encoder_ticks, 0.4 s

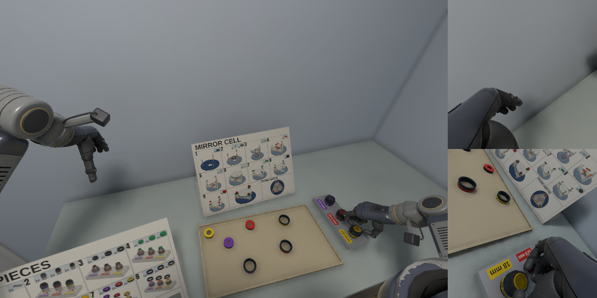R joints 96 54 -71 58 87 -77 -81, 356 -567 60, 0 0 -100, 85 53 0, 17, tips 17 24 106, 17 70 108, 7 44 74, -9 40 66, -22 39 59. L joints 39 77 -52 92 51 -98 34, 568 209 365, 0 0 -100, -100 0 0, 96, tips 15 12 123, 21 -106 124, 4 -106 125, -13 -107 122, -28 -104 102. Torso joints 684. Base. Camera 117 -22 716, 76 -19 -63, -24 -97 0
3144,2660,1245,2706,3032,1174,1123,17,17,24,106,17,70,108,7,44,74,-9,40,66,-22,39,59,2487,2928,1456,3096,2623,930,2436,96,15,12,123,21,-106,124,4,-106,125,-13,-107,122,-28,-104,102,684,0,0,2048

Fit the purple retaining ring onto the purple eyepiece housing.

3149,2673,1231,2768,3035,1173,1187,17,17,24,106,17,70,108,7,44,73,-10,40,66,-21,39,58,2488,2928,1456,3096,2623,930,2435,96,15,12,123,21,-106,124,4,-106,125,-13,-107,122,-28,-104,102,684,0,0,2048
